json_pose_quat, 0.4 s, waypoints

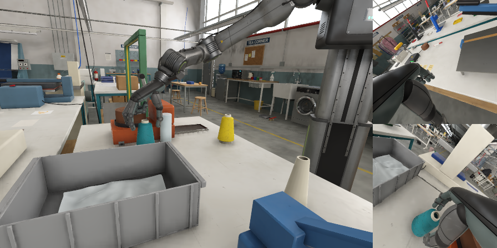R 454 -749 105, 0 1 -100, 71 -71 0, 74, tips 18 10 148, 28 102 149, 8 101 149, -12 48 79, -26 46 71. L 729 265 231, 0 0 -100, -100 0 0, 114, tips 18 13 147, 25 -124 148, 5 -124 149, -15 -125 145, -33 -123 122. Camera 1019 -375 303, -90 -34 -28, -37 93 3
{"right": {"position": [0.454, -0.749, 0.105], "rotation": [0.002, -0.924, -0.383, -0.002], "gripper": 0.074, "thumb": [0.018, 0.010, 0.148], "index": [0.028, 0.102, 0.149], "middle": [0.008, 0.101, 0.149], "ring": [-0.012, 0.048, 0.079], "little": [-0.026, 0.046, 0.071]}, "left": {"position": [0.729, 0.265, 0.231], "rotation": [0.000, 0.707, -0.707, -0.001], "gripper": 0.114, "thumb": [0.018, 0.013, 0.147], "index": [0.025, -0.124, 0.148], "middle": [0.005, -0.124, 0.149], "ring": [-0.015, -0.125, 0.145], "little": [-0.033, -0.123, 0.122]}}

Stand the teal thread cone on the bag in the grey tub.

{"right": {"position": [0.455, -0.747, 0.081], "rotation": [0.003, -0.923, -0.385, -0.003], "middle": [0.008, 0.102, 0.149], "ring": [-0.012, 0.048, 0.078], "little": [-0.025, 0.046, 0.071]}, "left": {"position": [0.729, 0.265, 0.230]}}
